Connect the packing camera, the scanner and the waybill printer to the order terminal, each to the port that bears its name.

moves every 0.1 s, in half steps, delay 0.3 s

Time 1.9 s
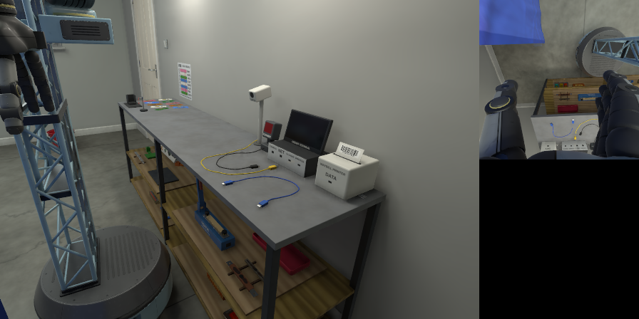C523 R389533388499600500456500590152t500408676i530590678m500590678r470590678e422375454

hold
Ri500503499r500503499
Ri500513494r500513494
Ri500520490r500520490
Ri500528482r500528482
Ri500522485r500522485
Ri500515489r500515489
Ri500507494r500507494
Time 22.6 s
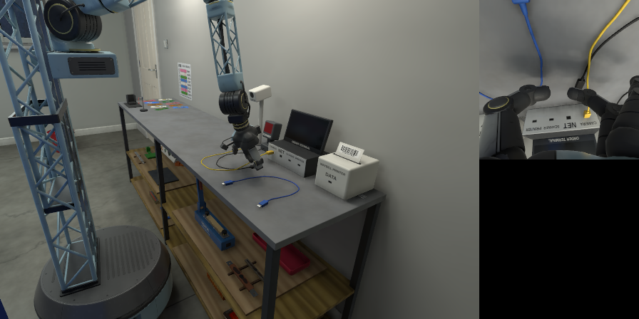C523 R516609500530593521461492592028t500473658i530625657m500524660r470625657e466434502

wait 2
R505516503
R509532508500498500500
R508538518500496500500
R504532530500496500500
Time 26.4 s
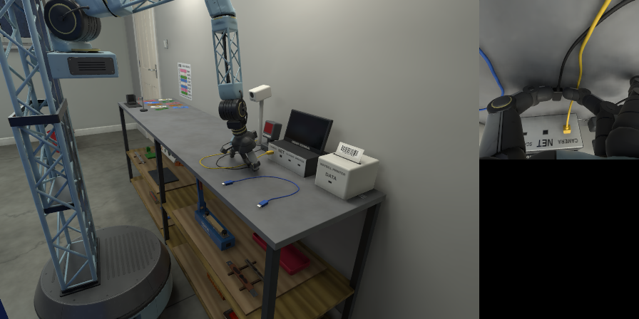C523 R514619516529593522456493590014t500478657i530625657m500515660r470625657e470442516

R507464495501498498500t500514493i500492506m500479488r500492506
R515444490500496500500t500511495i500492506m500484491r500492506
R529438482500494500500t500507497i500492505m500489495r500492505e478450469
R546442471500492500500t500508496i500492505m500487493r500492505e486464501
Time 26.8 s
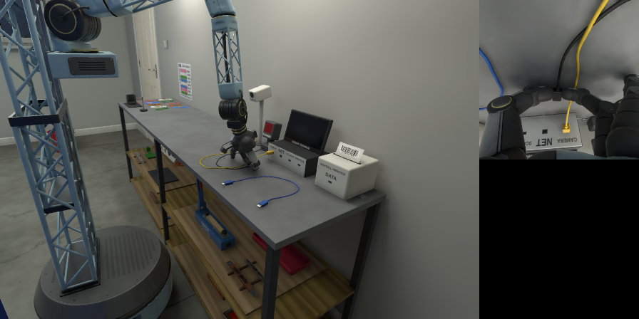C523 R514617517529593522456493589011t500479657i530616664m500514659r470615665e469439515

R560456463497490501500t500508497i500492505m500488494r500492505e496488519
R572484458497488501500i500492505r500492504e509518517
R576508456498488499500i500492504
R572522463498488499500t500508496m500487493
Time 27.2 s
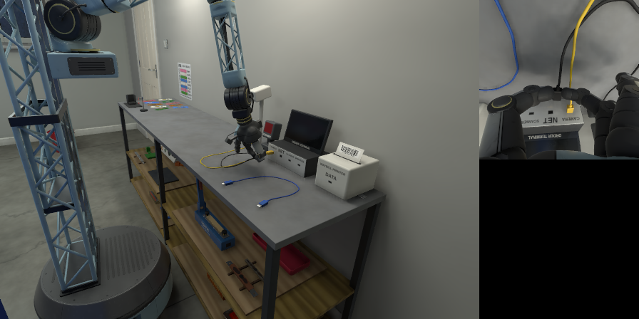C523 R521605512528593523451493587011t500479658i530606670m500514660r470606671e466432514

R559524481498492499500t500510495m500484492r500496502
R539522500498496499500t500512494i500497501m500482490r500496502
R524516507i500497501r500496502
R511508504
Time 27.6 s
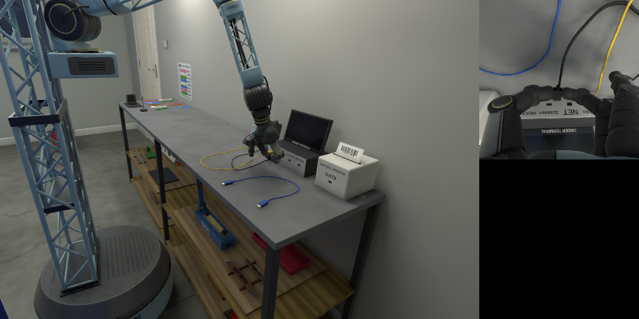C523 R536606503526594524444494583011t500479658i530597675m500514660r470599675e470442516

Rt500513493m500479488
Rt500515492m500477486
Rt500516491m500475484
Ri500511495r500511494
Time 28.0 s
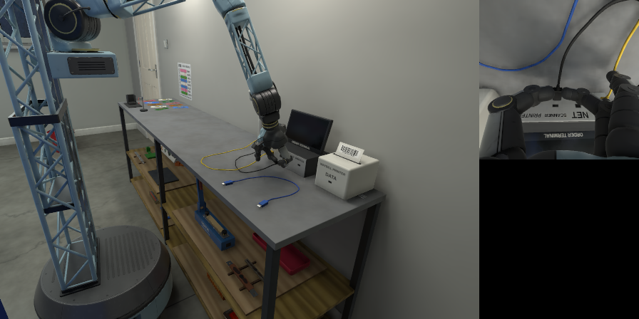C523 R540609504525594525442494581011t500480658i530595676m500514660r470599675e471445517

Ri500514492r500514492
Ri500514492r500514492
Ri500514491r500514491
Ri500513491r500513490
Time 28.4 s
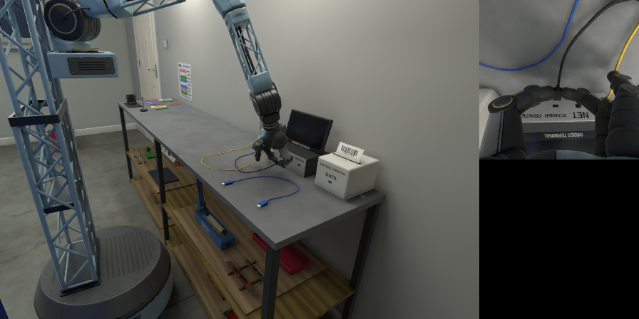C523 R541609503525593525442494581010t500480658i530600674m500514660r470602673e471445517

Ri500512491r500511491
Ri500510492r500508493
hold
hold
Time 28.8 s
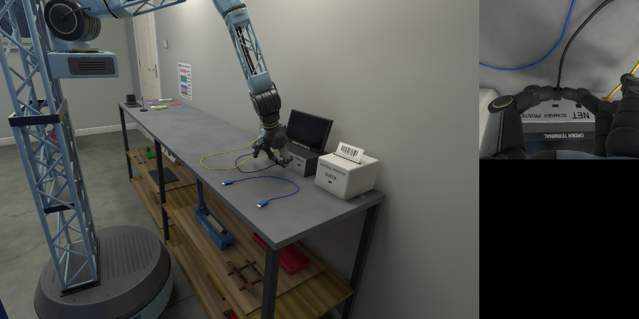C523 R541609504526594524443495582010t500480658i530616664m500514660r470620661e471445517

hold
R510498506
R519498511502498501500
R521498512
R517500510
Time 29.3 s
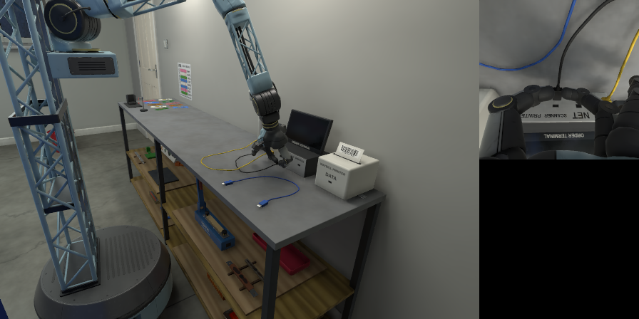C523 R541609504526594524443495582010t500480658i530624657m500514660r470625656e471446518

R513500510
R509500508
R507500504
R507500504
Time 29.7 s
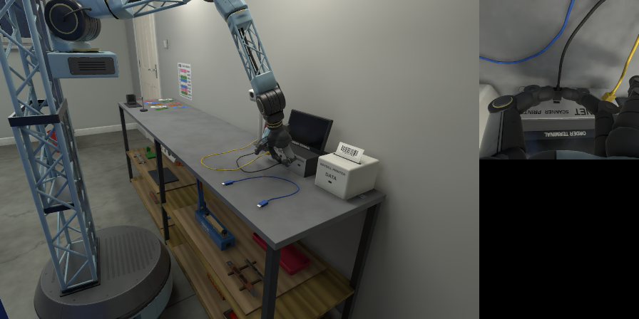C523 R545609506525594525443494582010t500480658i530624657m500514660r470625656e472447520

R509500505
R509500508
R511500509
R513500510
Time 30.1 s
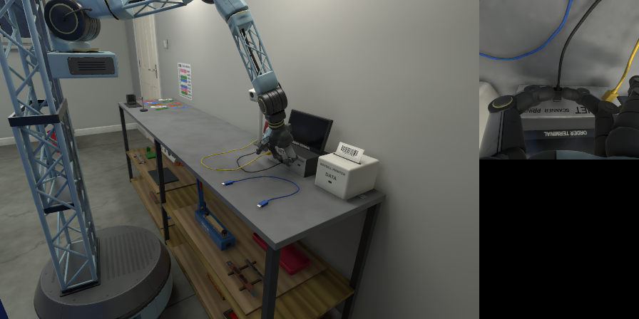C523 R546609507525594525443494582010t500480658i530624657m500514660r470625656e472448521

R513500510
R515500511
R514500512
R515500513
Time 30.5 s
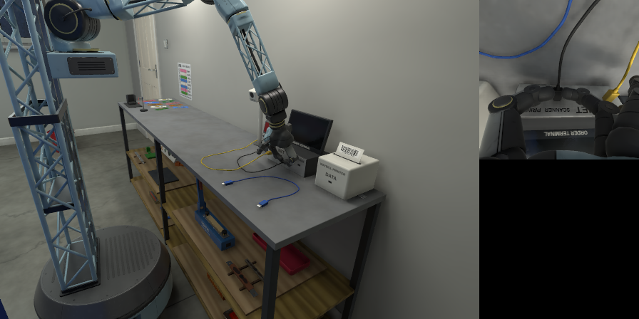C523 R547609507525594525443494582010t500480658i530624657m500514660r470625656e472449522

hold
Ri500503498
hold
Rr500501498
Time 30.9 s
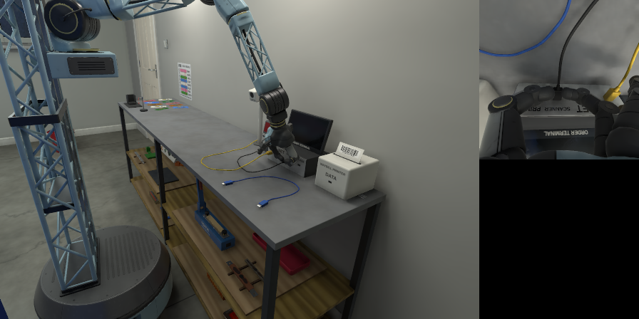C523 R548609508525594525443494582010t500480658i530624657m500514660r470625656e472449522

Rr500503497
R509500508
R504500505
R499500502r500499501
R496498500
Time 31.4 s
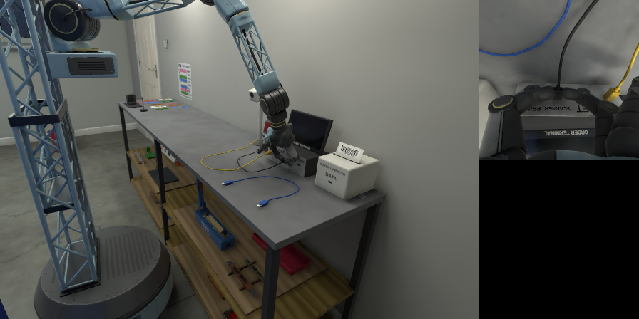C523 R548609508525594525443494582010t500480658i530627655m500514660r470628654e472449522

hold
R497500501
hold
hold
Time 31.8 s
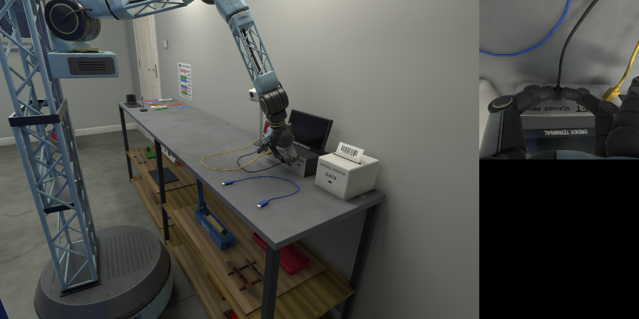C523 R548609508525593525443494582010t500480658i530627655m500514660r470627654e472449522

hold
Rt500508496m500486493r500499501
Rt500499500m500499500r500501500
Rm500501500
hold
Rt500500499r500499501
Rt500499499m500501499
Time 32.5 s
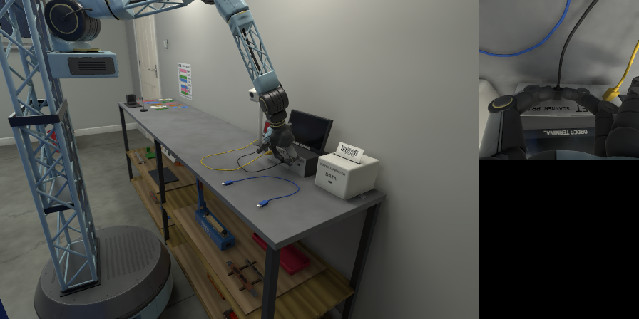C523 R547609508525594525443494582011t500479659i530627655m500514661r470627655e472449522

Rt500495499m500505499
Rt500491501i500499501m500510499r500499501
Rt500493500
Rt500497500i500498501m500505500r500498501
Rt500501499i500499501
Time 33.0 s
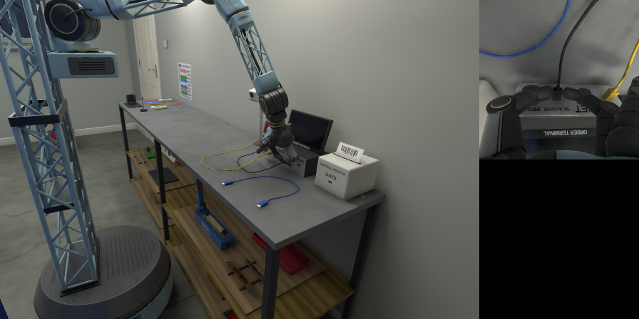C523 R547609508525594525443494582016t500477658i530627655m500517661r470627655e472449522

hold
Rt500502500r500501500
hold
R498492499
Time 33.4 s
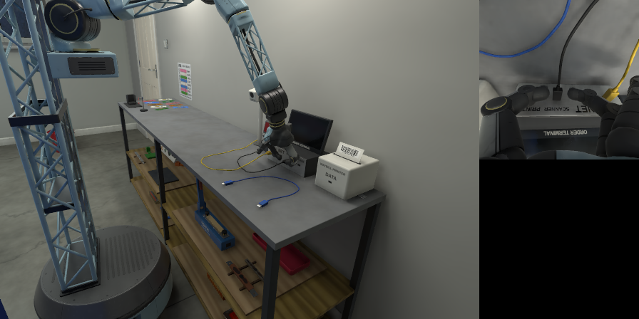C523 R547609508525594525443494582030t500472658i530625656m500525660r470624657e472449522

R495478497
R484462488500506500500
R466450478502514501500e481440489
R460450465502530501500e477434484
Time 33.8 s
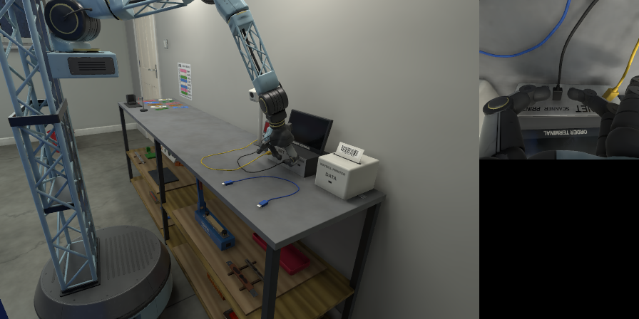C523 R547608508525594525443494582028t500473658i530625656m500525660r470625656e472447522

R462464453499550502500e478444485
R469484450499564502500
R479494453502568501500
R485500454502568501500
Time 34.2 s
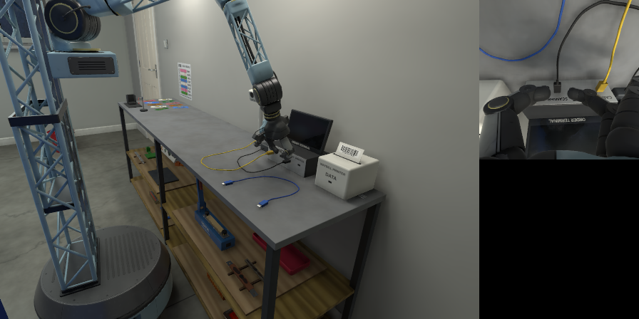C523 R540598502529593521457493590028t500473658i530625657m500525660r470625657e467434519

R487502454499568502500
R489502455499568502500
R491502456498568499500e498496499
R491502456498566499500e498496480
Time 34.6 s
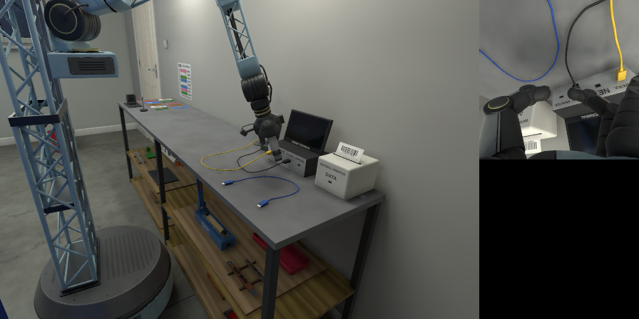C523 R536597491535593505506492600028t500473658i530625657m500525660r470625657e466430518

R489502459500562500500
R492502458500560500500
R491502456499562502500e496502438
R491502456499566502500e498508451
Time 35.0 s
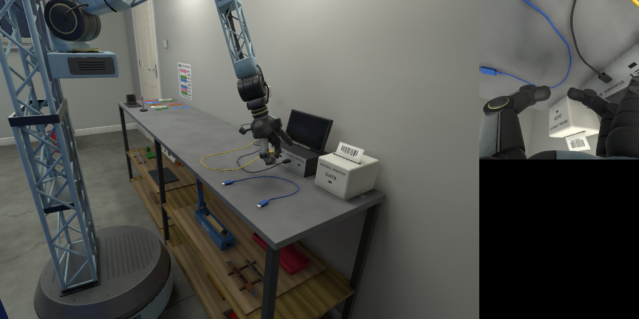C523 R534597483534593489548493588028t500473658i530625657m500525660r470625657e465430517

R492502458500568500500e502514464
R491504456500568500500
R492502454500566500500
R493502452500566500500
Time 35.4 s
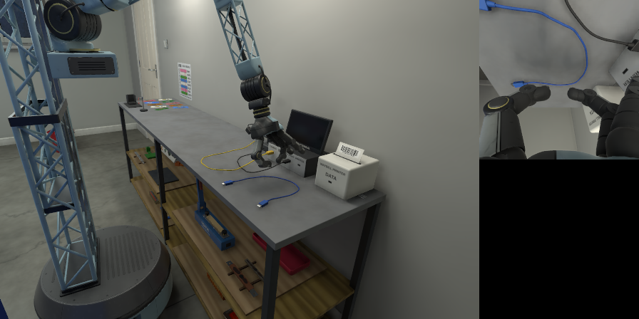C523 R532598473525593475582493556028t500473658i530625657m500525660r470625657e464430505

R495504453500566500500
R493508452499566502500
R493510452499562502500
R491518456500558500500e508540470
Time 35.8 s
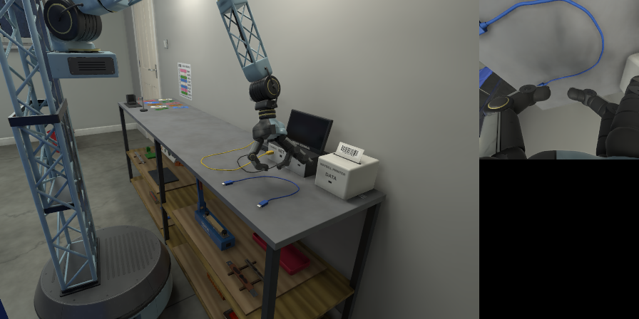C523 R529598462508593465600492503028t500473658i530625657m500525660r470625657e466435497

R489530455498552499500e510550467
R488540456500544500500e511556472
R492540466500532500500e508548477
R494530478500518500500
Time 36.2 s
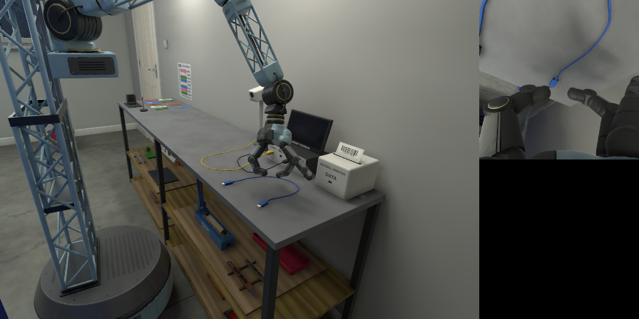C523 R527601452492593465591493459028t500473658i530625657m500525660r470625657e467444491

R496514491498508499500
R499504497
hold
hold
